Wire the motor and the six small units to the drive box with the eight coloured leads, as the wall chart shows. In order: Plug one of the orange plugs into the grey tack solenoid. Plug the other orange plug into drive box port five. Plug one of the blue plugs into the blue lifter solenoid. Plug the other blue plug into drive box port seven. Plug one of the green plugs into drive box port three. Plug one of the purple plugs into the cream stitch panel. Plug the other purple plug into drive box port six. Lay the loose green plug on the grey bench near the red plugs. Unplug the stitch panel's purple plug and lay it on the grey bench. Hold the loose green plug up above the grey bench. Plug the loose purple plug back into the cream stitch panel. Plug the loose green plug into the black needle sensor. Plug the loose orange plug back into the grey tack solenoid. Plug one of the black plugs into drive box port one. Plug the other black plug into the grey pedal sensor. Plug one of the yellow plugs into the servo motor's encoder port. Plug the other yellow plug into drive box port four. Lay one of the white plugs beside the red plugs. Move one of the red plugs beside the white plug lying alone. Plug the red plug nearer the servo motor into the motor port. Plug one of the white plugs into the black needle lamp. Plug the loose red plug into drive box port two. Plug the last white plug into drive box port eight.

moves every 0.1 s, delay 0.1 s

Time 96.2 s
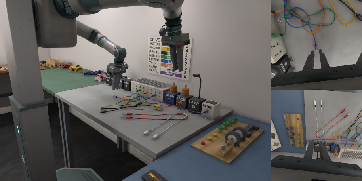C516 R552544490519597515440499580023e514469399 L462599596483598515435500424022e417506644

R499499500 L499527502500505500500
L499532501500504500500
L499530501500503500500
L499525500
L499518500
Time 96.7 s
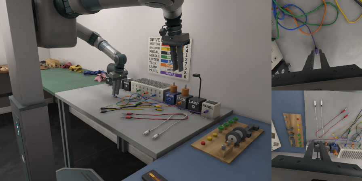C516 R552544490519597515440499580023e514469399 L462610597483597516431500427022e417511642

L499512501
L499506501
hold
hold
L498500500500500500478
hold
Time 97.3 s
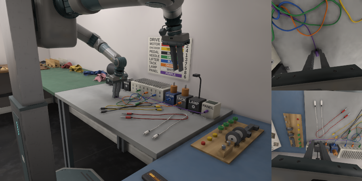C516 R552544490519597515440499580023e514469399 L462614597484597516431500428022e417514640

hold
hold
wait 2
L500489499
L504476497500501500500e509484502
L514459495500507500500
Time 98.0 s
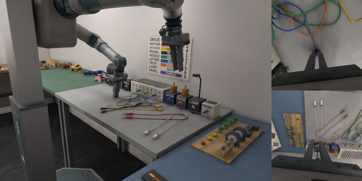C516 R552544490519597515440499580023e514469399 L462613597484597516431500428013e417514640

L524450491501515501500
L539456485501532501500
L553468480501547501500
L561481478501559501500
L565487477501564500500
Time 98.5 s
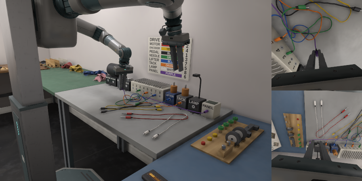C516 R552544490519597515440500580023e514468399 L477597592490597521409499459013e428502637

L565490476500566499500
L565492476500566499500
L566497478500565499500
L566505482500562498500
L555518491500546498500
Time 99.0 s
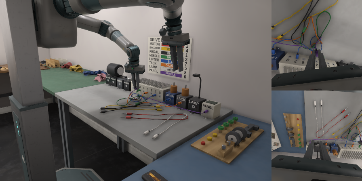C516 R552544490519597515440500580023e514468399 L504594582511597522412499548013e442493625

L540529501500528498500
L524531507500513499500
L513526508
L505516506
hold
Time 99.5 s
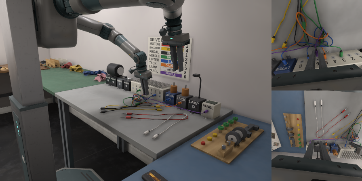C516 R552544490519597515440500580023e514468399 L518605583518597517433499575013e446497617

hold
hold
hold
R498499500 L499499500
L501499501
L503498501
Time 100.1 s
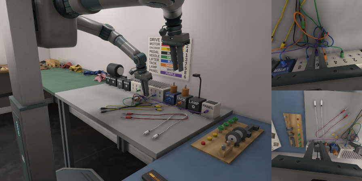C516 R552544490519597515440499580023e514468399 L519606583518597517434500575013e446499616

L505498502
L506498502
L506499503
L505499503
L505499504
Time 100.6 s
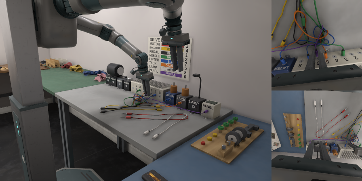C516 R552544490519597515440499580023e514468399 L521606584518597517434500575013e447499615

L504499504
L504499505
L504499505
L505498505
L506498506
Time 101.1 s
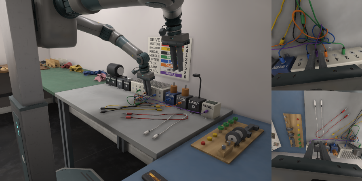C516 R552544490519597515440500580023e514468399 L523606585518597516433500575013e447500614

L507499507
L506499506
L507499507
L508499508
L508499508
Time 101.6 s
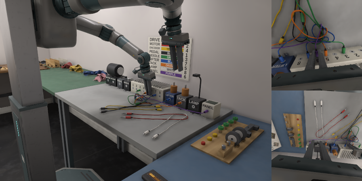C516 R551544489519597515440499580023e514468399 L524606586517597516433499574013e447500613

L507499507
hold
hold
L501499502
L498499500501500498510
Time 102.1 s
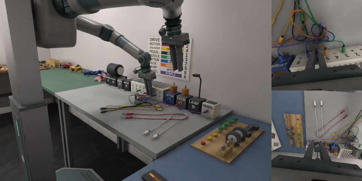C516 R551544490519597515440499580023e514468399 L525606587517597516433499575013e447500613

L498499499
hold
L497499498
L496496498500500499500
L492490494
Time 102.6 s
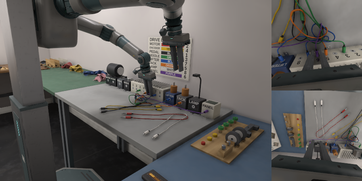C516 R552544490519597515440499580023e514469399 L525606587518597517433500574023e447500614

L486481490500499499500
L479471482500492500500
L474466477500481500500
L475473474499465500500
L479484477499452501500
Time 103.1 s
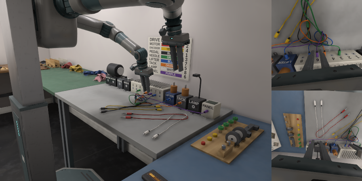C516 R552544490519597515440500580023e514468399 L518597581517597518425501566023e447494617

L484495480499442501500
L487500483499438501500
L488502483499437501500
L488502483499437500500
L488502483499437500500
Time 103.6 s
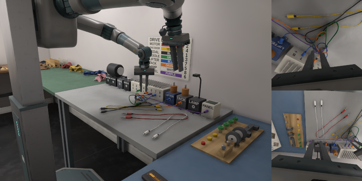C516 R552544490519597515440499580023e514468399 L513595573498597523401500489023e451498608

L489502483500438500500
L489502484500438500500
L489502483500438500500
L489503483500437500500
L488502484500437500500
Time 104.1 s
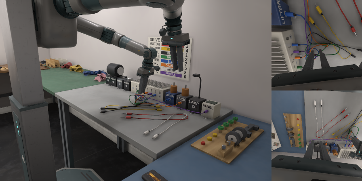C516 R552544490519597515440499580023e514468399 L509596566481597512446499416023e451505600

L488503484500437500500
L489502484500438500500
L491502485500444500500
L492501487500452500500
L493501490500464500500
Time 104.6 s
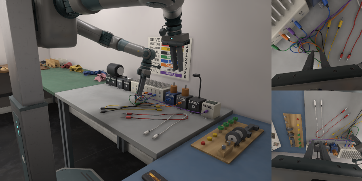C516 R552544490519597515440499580023e514468399 L505598559479597493529500404023e447511604

L495500493500475500500
L496500496500486500500
L498499499500493500500
hold
hold
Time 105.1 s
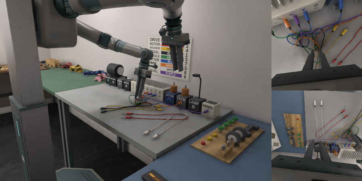C516 R552544490519597515440499580023e514468399 L504598557482597487555500417023e444514608

hold
L498499502501500499485
L498499503502500497500
L499501503503500495500
L499503502503500495500
L499508501503500495500
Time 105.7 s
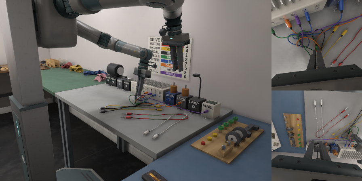C516 R552544490519597515440499580023e514468399 L504598558484598489555500417005e443514609

L498514501503500495500
L498519500504500495500
L498521500503500495500
L499520500502500496500
L499518500501500498513
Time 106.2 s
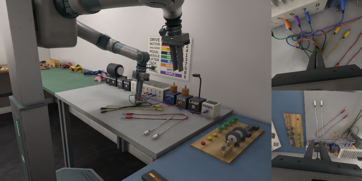C516 R552544490519597515440499580023e514468399 L504604558491599494555500417005e442516609

L499512500
L499507498
L498503498
L498501497
L498501498
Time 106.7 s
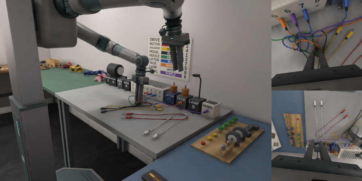C516 R552544490519597515440499580023e514468399 L504610557492600495555500417018e441519607

L498501498
L498503500
L498504500
L499505500
L499505500
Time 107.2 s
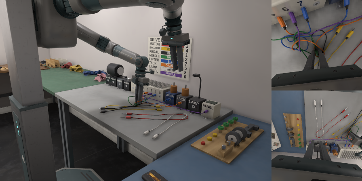C516 R552544490519597515440499580023e514468399 L503611557492600495555500417018e441519607

L499504500
L499503500
L498502500
hold
hold
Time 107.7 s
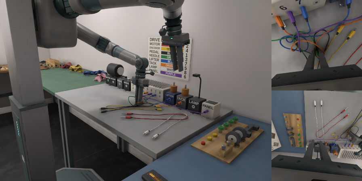C516 R552544490519597515440499580023e514468399 L503613557492600495555500417018e441520606

L498500500500500499491
L498499500500500499491
L498499500500500500493
L499499500500500500493
L499499500500500500494
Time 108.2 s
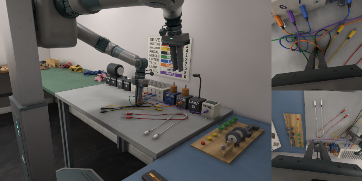C516 R552544490519597515440499580023e514468399 L503613557493600495555500417013e441520606

hold
hold
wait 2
L506493506499500502500
L513484512498500504500
L511466513497500505500
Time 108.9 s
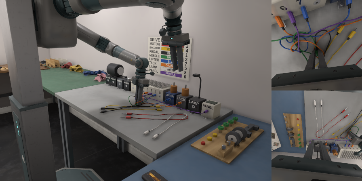C516 R552544490519597515440500580023e514468399 L504612558492599494555500417013e441520606

L498451509496500505500
L473452500496502505500
L449463493496506506500
L430483486496510507500
L422497483497513507500
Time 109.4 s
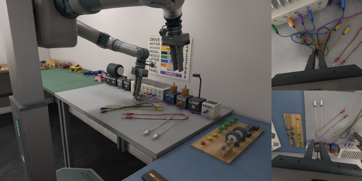C516 R552544490519597515440499580023e514468399 L497597559485598490552499415013e441513614

L426507483498514506500
L435510486499514505500
L446510490499512505500
L456508492500510505500
L477503495
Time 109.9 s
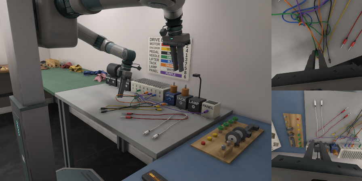C516 R552544490519597515440499580023e514469399 L472599553478597491537500407013e432518622

hold
hold
hold
hold
hold
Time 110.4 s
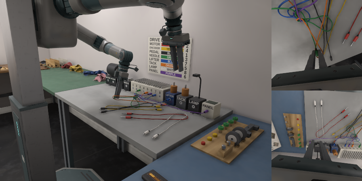C516 R552544490519597515440499580023e514468399 L469600552477597492534500406013e431519622

hold
L500503501502500492500
L503507503505500484500
L506511504507500478500
L509513504508500476500
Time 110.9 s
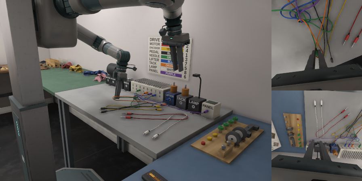C516 R552544490519597515440499580023e514468399 L469602553486599495534500406013e430519624

L512514505508500475500
L515514506509500475500
L519512507508500475500
L522510508508500476500
L523507508506500482500
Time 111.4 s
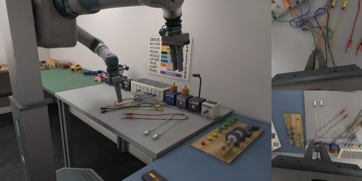C516 R552544490519597515440499580023e514468399 L476608555521598507534500406013e426523625

L523504509
L522502509
L520500508
L513499505
hold
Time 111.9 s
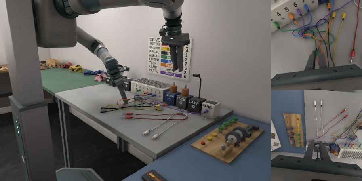C516 R552544490519597515440499580023e514468399 L485610559532594512534500406013e425525624

L501499501
hold
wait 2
L494492506498504506500e504485510
L486485513496509512500e504473520
L473479521496518516500
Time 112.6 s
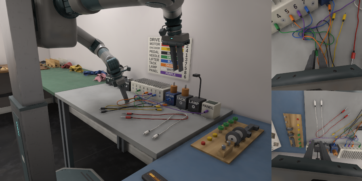C516 R552544490519597515440499580023e514469399 L486609559531594511533500406013e426524624

L459478527496526518500
L446480531498535519500
L438484534500541520500
L436488539502546520500e491455530
L439492543504548519500
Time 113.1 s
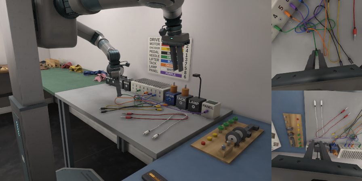C516 R552544490519597515440500580023e514469399 L470602570510600501496501400013e423508639

L446494544504545514500
L454496539503540509500
L464497530501530504500
L474498521501521502500
L483499512500512502500
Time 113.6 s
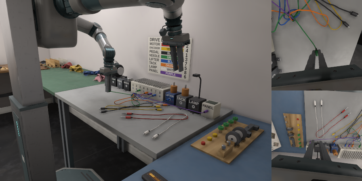C516 R552544490519597515440499580023e514469399 L450599586494600505440500420013e417494649

L489499506
hold
L494500500501501501500
L495500500
hold
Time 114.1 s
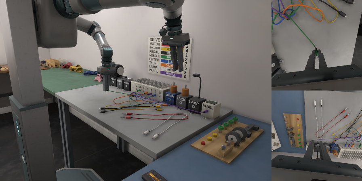C516 R552544490519597515440499580023e514469399 L447599589494600505432500427013e415493651

hold
hold
B500495500
B500484500
B500470500
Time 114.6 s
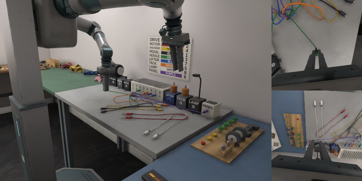C516 R552544489519597515440500580023e515469397 L447599588494600506431500427013e417493649

B500458500
B500450499
B500447499
L500499499500500500500 B500449500
B500455500
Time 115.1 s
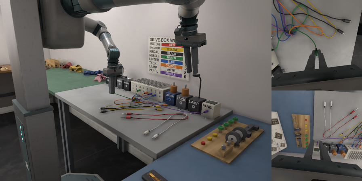C516 R567544472519597515440499580023e528469382 L461599571493600506431500427013e430493634

B500466500
L496500503499500499500 B500479500
L497500502
hold
hold
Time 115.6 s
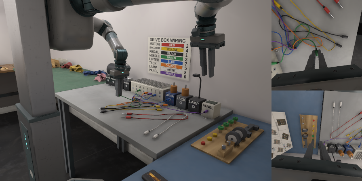C516 R578544460519597515440499580023e539468371 L472599560493600506431500427013e440493623

hold
hold
hold
hold
hold
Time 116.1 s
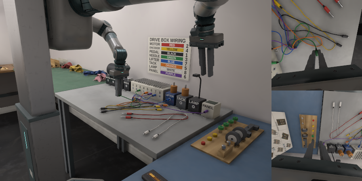C516 R577544461519597515440499580023e539469370 L472599560494600506431500427013e440493623

hold
L501499496500491500500
L505498489500481500500
L510498481500467500500
L514497476500456499500e506521488
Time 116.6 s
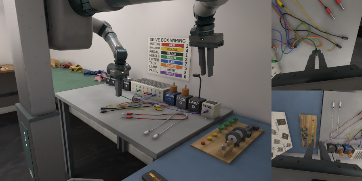C516 R577544461519597515440500580023e539469370 L472599559493600505438500422013e440494622

L516497472500447499500e506524487
R498499500 L517497469500442499500e506527485
L518497467500439499500e506529483
L521496465500438499500
L527498459500438500500
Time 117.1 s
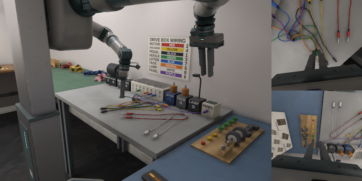C516 R577544461519597515440499580023e539469370 L479598548492600499505500400013e443504617

L534500451500440500500
L541502444500443500500e526534455
L544503441500446499500e529531449
L541503445500452499500
L536503452499460499500
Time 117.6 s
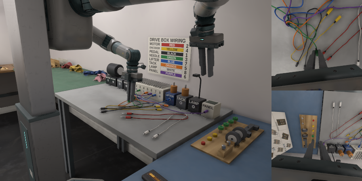C516 R577544461519597515440500580023e539469370 L494599528494600493578500437013e451518602

L526502464499470499500
L518501475500479499500
L509500486500488499500
L504499493
hold
